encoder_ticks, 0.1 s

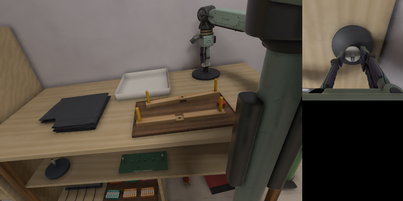R joints 19 102 -86 59 -82 99 -60, 858 131 83, 0 0 -100, 98 20 0, 41. Torso joints 550. Base. Camera -95 243 417, 84 21 -51, 16 -98 -15
2261,3205,1073,2725,1114,3180,1369,41,550,0,0,2048

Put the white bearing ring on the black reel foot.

2263,3202,1071,2731,1113,3176,1373,60,550,0,0,2048
